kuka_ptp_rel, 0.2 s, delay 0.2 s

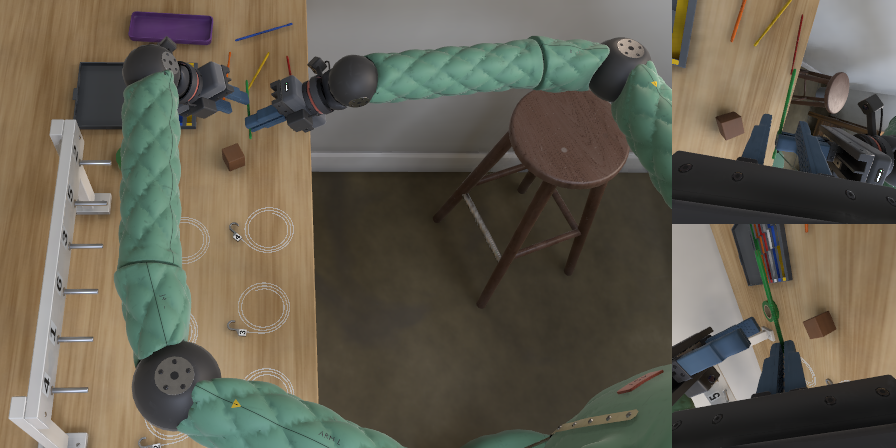R joints 83 28 -82 93 73 -39 102, 920 114 915, 46 69 -55, -30 -46 -83, 4. L joints 94 33 -90 67 130 -78 2, 962 127 942, -13 -64 -76, -43 -66 62, 30. Torso joints 505. Camera 251 584 2127, 31 -34 -89, -63 -77 7

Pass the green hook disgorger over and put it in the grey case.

R: PTP_REL {A1 0.00, A2 -0.09, A3 0.01, A4 -0.12, A5 0.02, A6 0.00, A7 -0.05}
R: GRIP(0.0)
L: PTP_REL {A1 0.00, A2 0.01, A3 0.01, A4 0.06, A5 -0.01, A6 0.02, A7 0.04}
